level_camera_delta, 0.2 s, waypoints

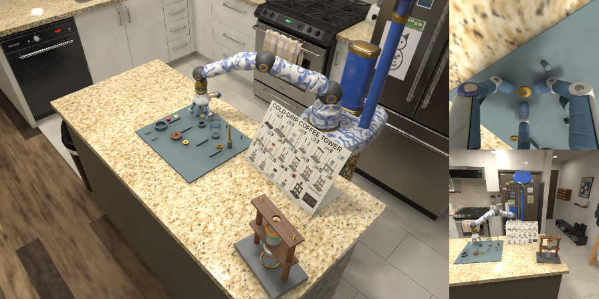R -119 1152 1501, 1 100 -1, -34 0 -94, 35, tips 0 -26 133, 22 13 132, -22 13 132. Base. Camera 1163, 0 68 73, 100 0 0

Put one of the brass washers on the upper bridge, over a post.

R501503500500500500501t500500500i500500500m501500500
